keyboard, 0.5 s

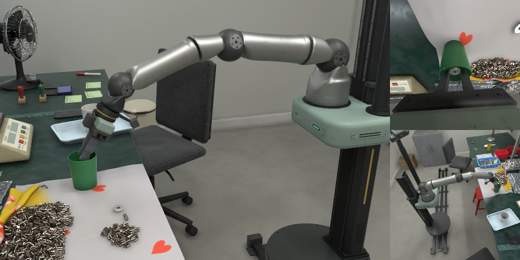R -317 537 1138, -50 84 -22, 40 0 -92, 27. Base. Camera 638, 0 38 93, 100 0 0

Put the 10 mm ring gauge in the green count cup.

> a11 f22 s4 j1 z15
